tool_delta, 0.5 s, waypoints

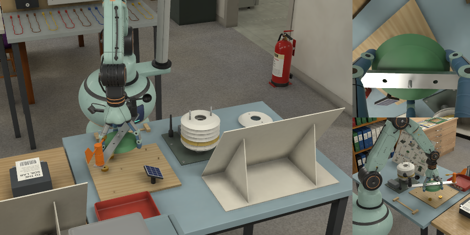R -198 881 1392, 1 100 -1, 70 0 71, 128, tips 0 -74 148, 62 35 147, -62 34 148. Base. Camera 979, 0 49 87, 100 0 0

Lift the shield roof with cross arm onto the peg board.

R526464554501500488485t500523503i470481501m529481502 B500500500
